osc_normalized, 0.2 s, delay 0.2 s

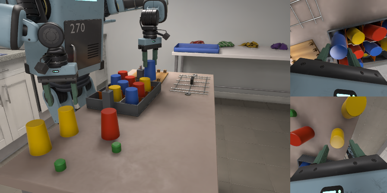R 299 -385 117, 0 1 -100, -82 -57 -1, 67. L 393 82 152, 0 0 -100, -34 -94 0, 53. Base. Camera 817 -834 386, -41 83 -37, 90 44 -1

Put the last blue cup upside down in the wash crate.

[0.000, 0.000, 0.000, 0.000, 0.000, 0.000, -0.21, -0.001, 0.001, -0.038, 0.000, 0.000, 0.000, 0.11, 0.000, 0.000, 0.000]
